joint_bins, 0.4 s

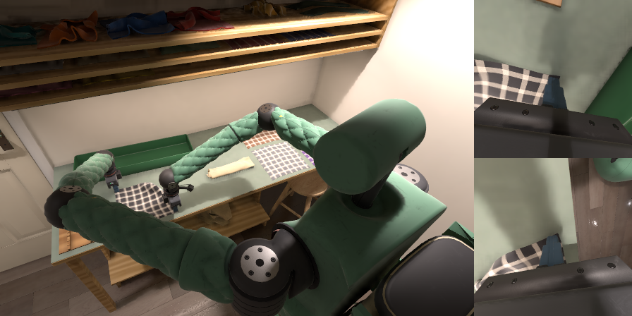R joints 87 -1 -115 83 89 -64 1, 694 250 14, 0 1 -100, -100 9 0, 0. L joints 87 40 -119 61 103 -63 -77, 951 462 14, 0 0 -100, 100 -9 0, 0. Torso joints 701. Base. Camera -77 426 1045, 61 -41 -68, -52 -85 4

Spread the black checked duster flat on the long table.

129 129 129 129 128 127 128 0 129 129 128 130 127 127 129 0 128 128 128 128
